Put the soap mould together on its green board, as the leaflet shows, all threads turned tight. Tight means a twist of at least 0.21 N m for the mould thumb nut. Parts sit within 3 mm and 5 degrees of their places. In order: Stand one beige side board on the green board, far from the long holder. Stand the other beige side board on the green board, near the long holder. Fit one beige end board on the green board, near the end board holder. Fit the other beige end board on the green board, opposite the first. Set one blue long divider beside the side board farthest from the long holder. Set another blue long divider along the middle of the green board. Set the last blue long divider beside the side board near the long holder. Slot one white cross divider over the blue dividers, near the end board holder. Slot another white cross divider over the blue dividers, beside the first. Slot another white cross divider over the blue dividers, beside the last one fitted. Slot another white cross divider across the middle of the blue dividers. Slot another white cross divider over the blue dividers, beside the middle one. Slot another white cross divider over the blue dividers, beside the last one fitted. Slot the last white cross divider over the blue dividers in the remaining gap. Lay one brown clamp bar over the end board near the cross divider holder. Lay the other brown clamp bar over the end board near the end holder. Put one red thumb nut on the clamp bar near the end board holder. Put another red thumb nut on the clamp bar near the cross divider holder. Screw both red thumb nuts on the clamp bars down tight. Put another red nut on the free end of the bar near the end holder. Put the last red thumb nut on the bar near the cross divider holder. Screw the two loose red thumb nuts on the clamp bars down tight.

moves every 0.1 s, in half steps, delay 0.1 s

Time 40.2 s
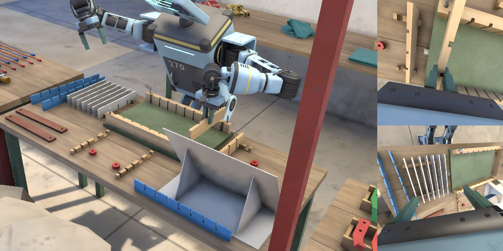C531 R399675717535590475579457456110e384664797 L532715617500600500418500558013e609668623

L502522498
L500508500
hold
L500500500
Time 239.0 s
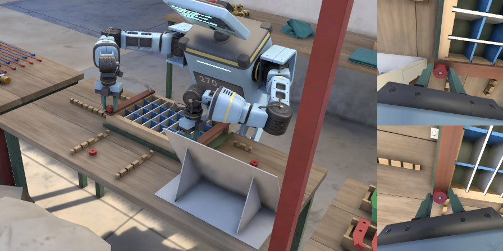C531 R425723650500600501598500479037e416667725 L516723586500600500566500575036e590679571

hold
R500500500
R500500500500508500500 L498500498500508500500
R500500500500544500500 L498500498500544500500
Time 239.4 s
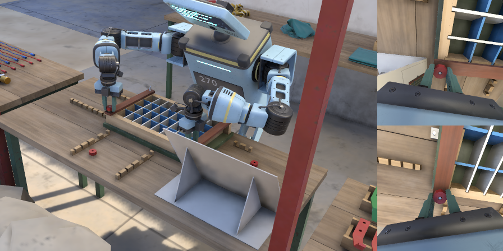C531 R425723650500600501598500478029e416667725 L516723586500600500567500574029e591679571

R500500500500582500500 L498500498502582500500
R500500500500600500500 L498500498502600500500e502492498
R500500500500602500500e500496500 L498500498502604500500
R500500500500602500500 L498500498502604500500
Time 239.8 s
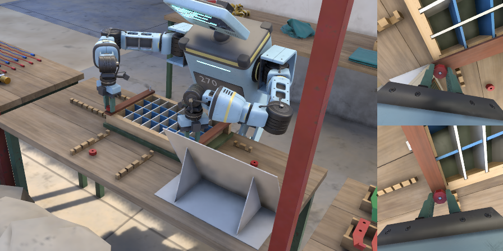C531 R425723650500600500560501420029e416668726 L516723586500600499599500514029e591678571

R502500500500602500500 L498500498504604500500
R502500500500604500500 L498500498504606498500
R502500500500604500500e500496500 L498500498502606500500e498492500
R502500500500602500500 L498500498502604500500
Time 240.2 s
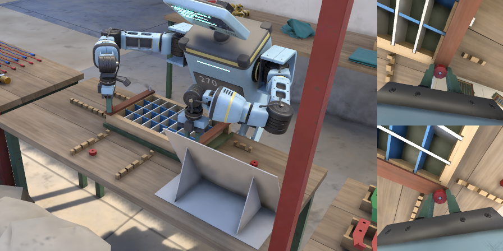C531 R425723650500600500495500400029e416668726 L516723586500600500585500447029e591678571

R502500498500602500500 L498500498502604500500
R502500498500602500500 L498500498502604500500e498494500
R502500498500602500500 L498500500502604500500
R500500498500604500500e500494500 L498500500502606500500
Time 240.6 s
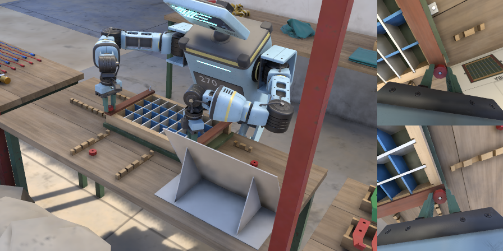C531 R425723650500600500426500432029e416668726 L516723586500600500523500403029e591676570

R500500498500604500500 L498500500502606500500
R500500498500602500500 L498500500502604498500e498494500
R500500498500602500500 L498500500502604498500
R500500498500604500500 L498500500502604498500
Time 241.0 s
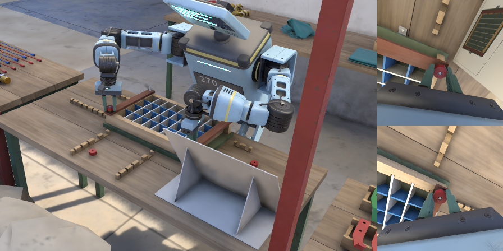C531 R425723650500600500400500504029e416667726 L516723586500600499448499415029e591676570

R500500498500604500500 L498500500504606498500e496496500
R500500498500602500500e500494498 L498500500504606498500
R500500498500602500500 L498500500502604498500
R500500498500604500500 L498500500502604498500
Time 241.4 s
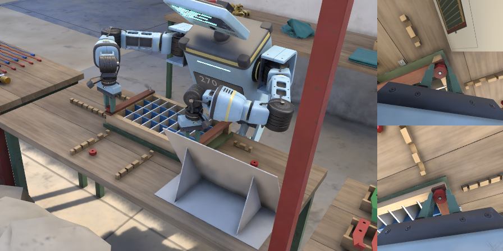C531 R425723650499600500432500573029e416667726 L516723586500600500403499478029e591675570

R498500498500604500500 L498500500502604498500e498492500
R498500498500602500500 L498500500502604498500
R498500498500602500500 L498500500502604498500
R498500498500604500500e500494498 L498500500502606498500
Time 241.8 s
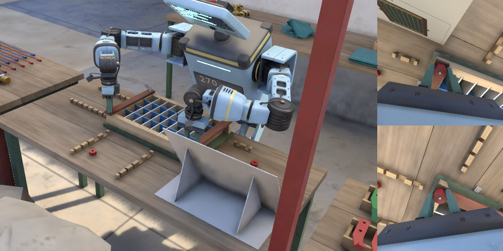C531 R425723650499600500513500599029e416667726 L516723586499600500420500561029e591674570

R498500500500604500500 L500500500502606498500
R498500500500604500500 L500500500502604498500e496492500
R498500500500596500500 L500500500502596498500
R498500500500560500500 L500500500500560498500
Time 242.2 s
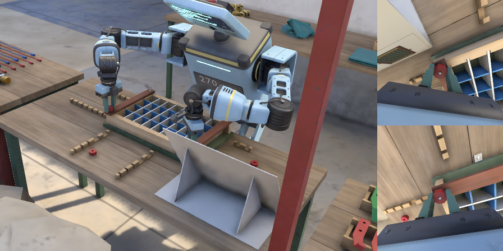C531 R425723650499600500573500568029e416667726 L516723586499600500477500597029e591674570

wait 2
L500500500500500498500
hold
R498500500500500500510 L500500500500500498510
hold
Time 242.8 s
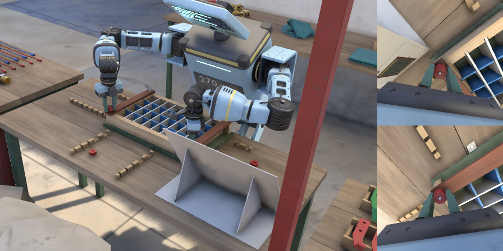C531 R425723650499600500584500555029e416667726 L516723586499600500495500600029e591674570

hold
hold
R502500500500492500500 L500500500500492500500
R502500500500456500500 L500500500500456500500
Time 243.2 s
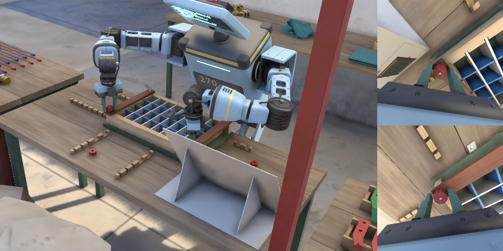C531 R424723650499600500584500554039e416667726 L516723586500600500495500600039e591674570

R500500500500418500500e500496500 L500500500500418500500
R500500500500400500500 L500500500500402500500e500498500
R500500500500398500500 L500500500500398500500
R500500500500396500500 L500500498498396500500
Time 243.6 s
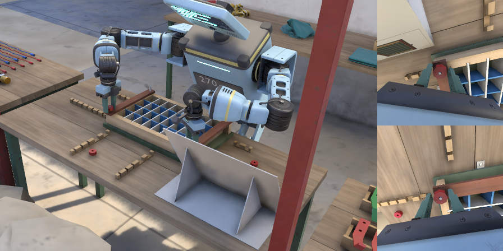C531 R425723650499600500546500589039e416666726 L516723586500600500446500584039e591674570

R500502500500396500500 L500502500498396500500
R500500500500398500500 L498500500498398500500e498500500
R500500500500398500500 L500500500500398500500
R500500500500398500500e500496502 L500500500500398500500
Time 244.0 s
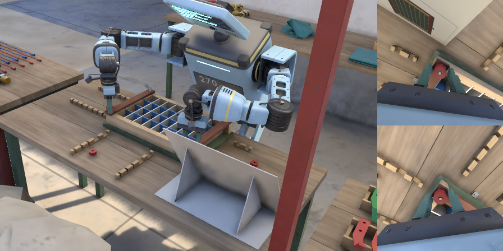C531 R425723650499600500460500592039e416668726 L515723586500600500401500511039e591675570

R500500500500398500500 L500500500500396500500
R500498500500396500500 L500500500498396500500
R500500500500396498500 L500500500498398498500e498498500
R500500500500396498500 L500498500500398500500
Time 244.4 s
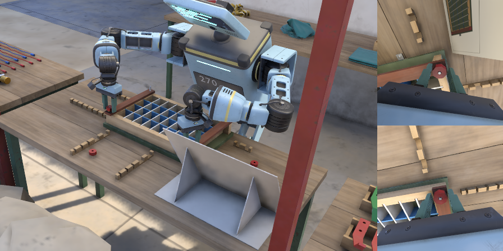C531 R425723650500600500411500546039e416667726 L516723586500600500416500446039e591676570

R500502500500398500500e500496500 L500500500500398500500
R500500500500398500500 L500502500500396500500
R502498500498398500500 L500500500498396500500
R500500500498398500500 L500500500498398500500e500500500
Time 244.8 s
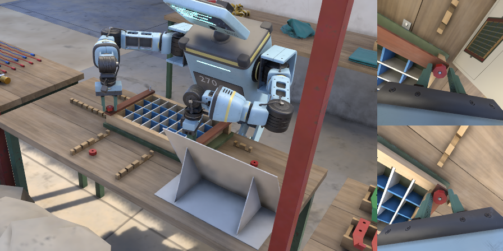C531 R425723650500600500408500460039e416667726 L516723586500600500489500401039e591676570

R500502500500396500500 L500500502500398500500
R500500500500396500500e500496498 L500500500500398500500
R500500500500398500500 L500500500500398500500
R500500500500398500500 L500500500498396500500e500500500
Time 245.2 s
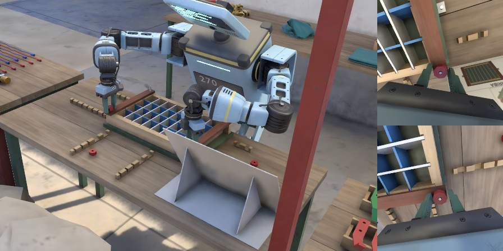C531 R425723650500600500455500411039e416667726 L516723586500600500554500416039e591677570

R500500500500396500500 L500500500498396500500
R500500500500396500500 L500500500500398500500
R500500500500398500500 L500500500500398500500
R500500500500398500500e500496500 L500500500498398500500e500500500
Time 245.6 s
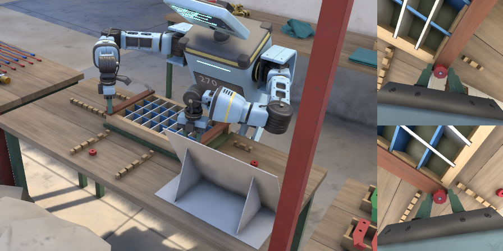C531 R425723650500600500531500405039e416668726 L516723586500600500598500479039e591678571

R500500500500396500500 L500500500498396500500
R500500500500396500500 L500500500500396500500
R500500500500404500500 L500500500500404500500
R500500500500442500500 L500500500500440500500
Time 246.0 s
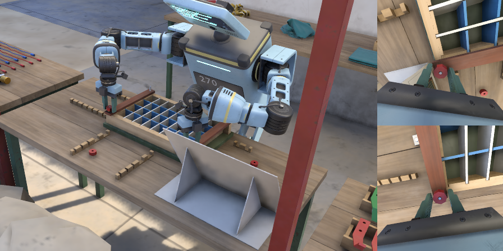C531 R425723650500600501589500455039e416668725 L516723586500600500584500554039e591679571

R500500500500480500500
hold
R500500500500500500461 L500500500500500500461
hold
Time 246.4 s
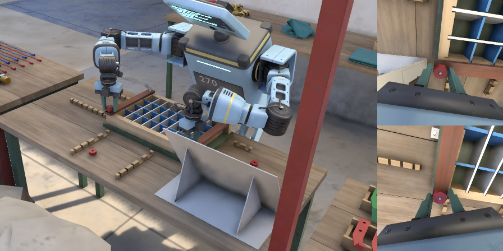C531 R425723650500600501598500480039e416668725 L516723586500600500567500575039e591679571

hold
R500500500
R500500500500508500500 L498500498498508500500
R500500500500544500500e500492500 L498500498500544500500e500490498
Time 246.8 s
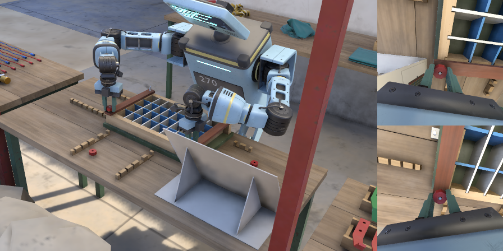C531 R425723650500600501598500479029e416668725 L516723586500600501567499574029e591679571

R500500500500582500500 L498500498500582500500
R500500500500600500500 L498500498500600500500
R500500500500602500500 L498500498502604500500
R500500500500604500500 L498500498502606500500e502492500
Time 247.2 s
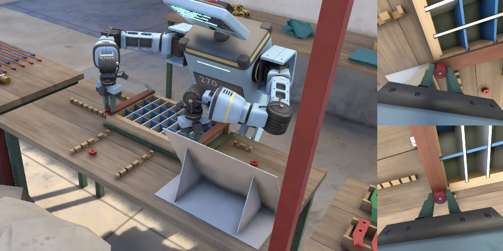C531 R425723650500600501575500434029e416668726 L516723586500600500595500532029e591678571

R500500500500604500500 L498500498502604500500
R500500500500604500500 L498500498502604500500
R500500500500602500500e500496500 L498500498504604500500
R502500500500602500500 L498500498504604500500e502490498
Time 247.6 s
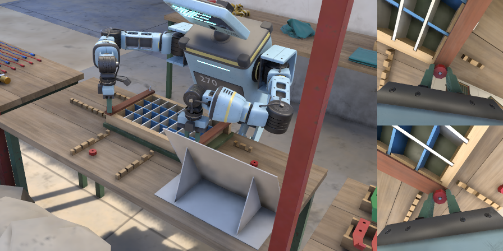C531 R425723650500600500496500400029e416668726 L516723586500600499585500447029e591677571

R502500498500604500500 L498500498502606500500
R500500498500604500500 L498500498502606500500
R500500498500602500500 L498500498502604500500
R500500498500602500500e500496500 L498500500502604500500
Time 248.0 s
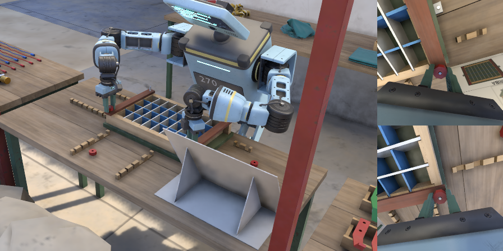C531 R425723650500600500433500425029e416668726 L516723586500600500532500405029e591676570

R500500498500604500500 L498500500502604500500
R500500498500604500500 L498500500502604500500e498492500
R500500498500602498500 L498500500502606498500
R500500498500602498500 L498500500502606498500
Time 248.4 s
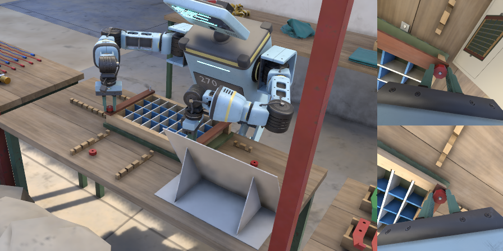C531 R425723650500600500400500504029e416668726 L516724586500600499447499415029e591675570

R500500498500604498500e500498500 L498500500504604498500
R500500498500604498500 L498500500504604498500
R500500498500604498500 L498500500502604498500e498492500
R500500498500602498500 L498500500502604498500
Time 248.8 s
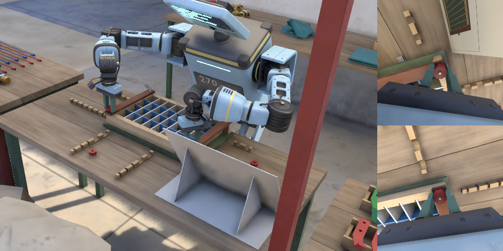C531 R425723650499600500425500566029e416667726 L516724586500600500405499468029e591676570

R500500498500602498500 L498500500502606498500
R498500498500604498500e500494498 L498500500502606498500e496494500
R498500498500604498500 L498500500502604498500
R498500498500604500500 L500500500502604498500
